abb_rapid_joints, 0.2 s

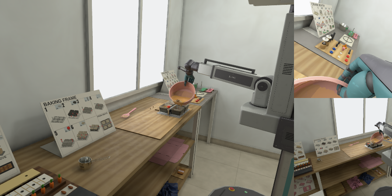R joints 3 97 98 -35 -76 81, 705 -132 244, 22 1 -98, 22 -97 3, 2, tips 16 45 120, 21 61 121, 4 64 121, -12 60 117, -28 66 108. Torso joints 686. Base. Camera -222 1418 570, 64 -72 -25, -74 -67 4
MoveAbsJ [3.1,96.6,97.7,-35.1,-75.7,80.6], vmax, fine, tool0;
g_MoveTo 2.3;
Set_thumb [15.9,45.0,119.6];
Set_index [21.2,60.9,121.2];
Set_middle [4.2,63.6,121.3];
Set_ring [-11.6,60.2,116.8];
Set_little [-27.9,65.8,107.7];
Set_torso [686.3];
Set_base [0.0,0.0,0.0];

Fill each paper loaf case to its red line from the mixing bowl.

MoveAbsJ [3.4,97.0,99.4,-33.8,-76.2,79.9], vmax, fine, tool0;
g_MoveTo 0.0;
Set_thumb [20.0,64.4,109.4];
Set_index [20.4,47.3,116.2];
Set_middle [4.1,54.4,117.2];
Set_ring [-11.2,55.7,115.2];
Set_little [-27.8,65.8,107.7];
Set_base [0.0,-0.2,0.0];
